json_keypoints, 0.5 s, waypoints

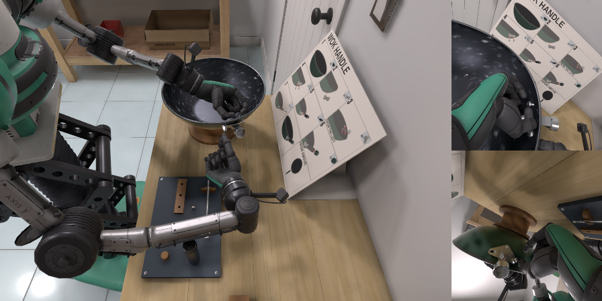R 463 -164 117, 8 90 43, -16 44 -89, 8, tips 15 30 124, 16 63 125, 6 44 75, -10 40 66, -21 39 59. L 523 -119 141, 26 -87 -42, -88 -39 26, 11, tips 17 -29 106, 18 -65 108, 6 -43 74, -10 -40 66, -22 -39 59. Base. Camera 341 -603 646, 17 60 -78, 96 -29 -1
{"right": {"points": [452.9, -272.3, 65.7, 465.1, -170.4, 129.4, 460.7, -158.2, 104.6], "thumb": [14.6, 30.3, 123.8], "index": [15.5, 62.7, 125.2], "middle": [6.4, 43.9, 74.6], "ring": [-9.8, 40.4, 66.2], "little": [-21.4, 38.7, 59.3]}, "left": {"points": [491.4, -15.1, 191.5, 509.3, -125.3, 144.8, 536.4, -113.1, 136.7], "thumb": [17.3, -28.6, 106.1], "index": [17.8, -65.4, 107.9], "middle": [6.4, -43.3, 74.3], "ring": [-10.1, -40.3, 66.5], "little": [-21.6, -39.4, 59.3]}, "base": [0.0, 0.0, 0.000]}

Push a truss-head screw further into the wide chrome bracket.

{"right": {"thumb": [14.8, 30.5, 123.8], "index": [15.3, 62.9, 125.2], "ring": [-9.9, 40.4, 66.4], "little": [-21.2, 38.7, 59.3]}, "left": {"points": [493.4, -20.4, 188.7, 511.3, -130.6, 142.1, 538.6, -118.4, 133.9], "thumb": [17.2, -28.7, 106.2], "index": [16.9, -65.1, 107.1], "middle": [6.8, -43.4, 74.0], "ring": [-10.1, -40.4, 66.8], "little": [-21.4, -39.1, 58.6]}, "base": [0.0, 0.2, 0.000]}
